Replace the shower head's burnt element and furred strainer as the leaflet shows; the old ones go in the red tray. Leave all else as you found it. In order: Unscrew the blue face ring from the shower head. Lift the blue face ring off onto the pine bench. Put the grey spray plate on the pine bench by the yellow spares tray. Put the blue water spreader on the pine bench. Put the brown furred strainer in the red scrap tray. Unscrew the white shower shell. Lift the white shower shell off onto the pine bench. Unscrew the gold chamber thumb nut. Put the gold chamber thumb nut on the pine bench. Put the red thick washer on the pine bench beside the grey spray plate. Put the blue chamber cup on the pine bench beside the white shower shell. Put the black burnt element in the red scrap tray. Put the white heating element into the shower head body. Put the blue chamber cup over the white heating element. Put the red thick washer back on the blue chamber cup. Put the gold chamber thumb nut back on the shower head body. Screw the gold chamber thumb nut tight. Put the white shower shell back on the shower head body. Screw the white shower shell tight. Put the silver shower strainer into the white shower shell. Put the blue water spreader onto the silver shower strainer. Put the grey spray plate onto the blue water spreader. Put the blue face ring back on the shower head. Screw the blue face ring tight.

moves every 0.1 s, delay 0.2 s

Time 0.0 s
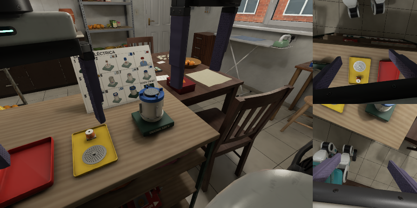C534 R522531324500600500575500566128e589481295 L459544292500600500425500434128e423484226 E459534

hold
R500497500 L500497500
R500491500e500491500 L500491500e500491500
R500483500e500482500 L500483500e500482500
R500477500e499478500 L500476500e501478500
R500475500e499479499 L500475500e501479500
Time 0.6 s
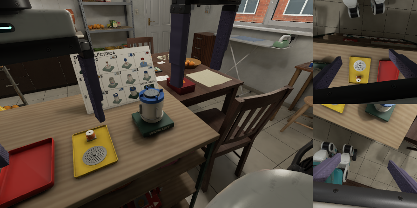C534 R522530324500600500575500566128e589482294 L459543292500600500425500434128e423485226 E459534

R500478500e499479500 L500478500e500480500
R500480500e500480500 L500480500e500480500
R500482500e501481501 L500483500e499480500
R500488500e502483501 L500488500e498482500
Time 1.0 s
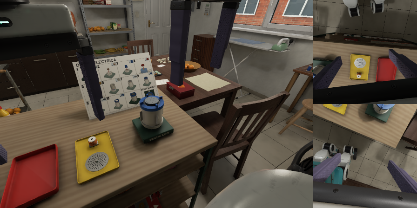C534 R522529324500600500575500566128e589482294 L459542292500600500425500434128e424485226 E459534

hold
hold
hold
hold
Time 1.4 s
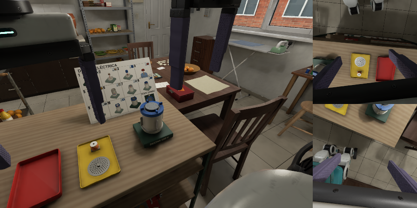C534 R522531324500600500575500566128e589481295 L459544292500600500425500434128e423484226 E459534

hold
B501500498
B503500491
B506500479
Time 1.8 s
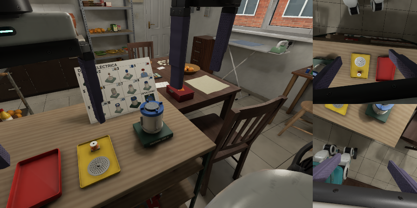C534 R522531324500600500575500566128e589481295 L459544292500600500425500434128e423484226 E459534

L501500501 B510500467
R501500501 B514499456
B518499446
B520499437
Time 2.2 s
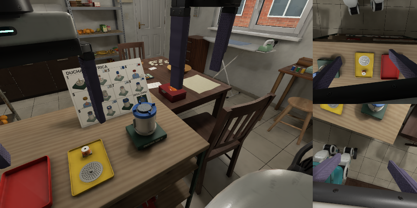C534 R522531324500600500575500566128e588481296 L460544292500600500425500434128e424484225 E459534

R501500500 B522499431
L501500500 B523498427
B524498425
B524498424
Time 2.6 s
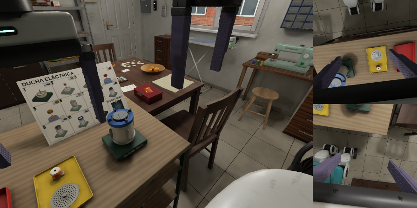C534 R523531324500600500575500566128e588482296 L460544292500600500425500434128e424484223 E459534

B523499426
B521499430
B520499436
B518499444
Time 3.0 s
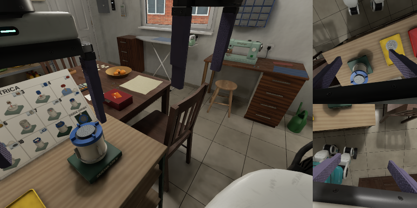C534 R523531324500600500575500566128e588482296 L460544292500600500425500434128e424484223 E459534

B515499453
B511499464
R499499499 L500499499 B508500475
B504500487
